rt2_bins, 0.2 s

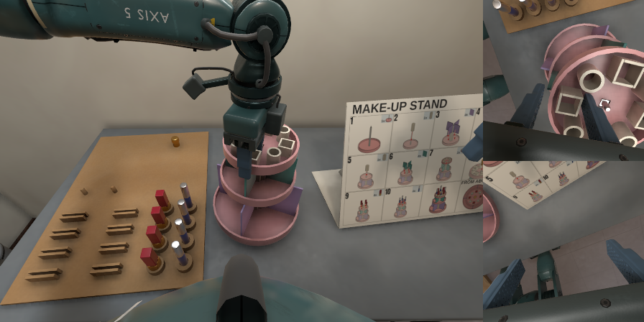R 302 -351 319, -1 -1 -100, -16 -99 1, 110. L 384 -17 228, 0 0 -100, 93 -37 0, 51. Base. Camera 111 0 497, 71 0 -70, 0 -100 0

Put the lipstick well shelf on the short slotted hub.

0 128 128 128 128 128 128 0 128 128 141 128 128 128 137 128 128 128
